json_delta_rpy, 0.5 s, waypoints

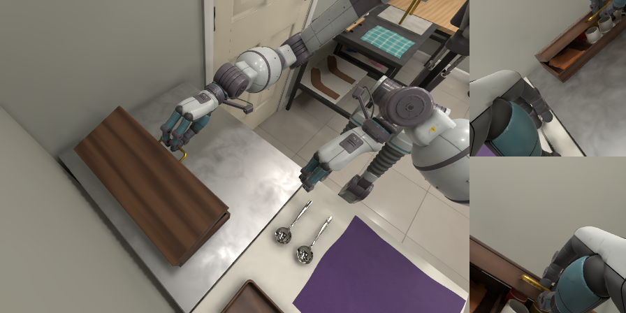R 723 -419 130, 72 0 -70, 70 0 72, 1, tips 22 48 152, 30 69 153, 6 70 154. L 520 -81 126, 7 -2 -100, -97 24 -7, 50, tips 21 -23 153, 30 -93 155, 6 -94 154. Base. Camera 931 -65 674, -45 -32 -83, -68 73 8

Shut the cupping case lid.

{"right": {"position": {"x": -15.4, "y": -1.2, "z": -42.3}, "rotation": {"roll": 0.0, "pitch": 0.2, "yaw": 0.0}, "grip": 0.00, "thumb": {"thumb_x": -1.1, "thumb_y": 7.8, "thumb_z": -2.8}, "index": {"index_x": 0.2, "index_y": -3.9, "index_z": -1.1}, "middle": {"middle_x": 0.3, "middle_y": -3.0, "middle_z": -1.6}}, "left": {"position": {"x": -0.8, "y": 0.0, "z": 0.3}, "rotation": {"roll": 0.0, "pitch": -0.1, "yaw": 0.0}, "thumb": {"thumb_x": 0.2, "thumb_y": 0.4, "thumb_z": 0.0}, "index": {"index_x": -0.1, "index_y": 0.4, "index_z": -0.1}, "middle": {"middle_x": 0.0, "middle_y": -0.1, "middle_z": 0.0}}}
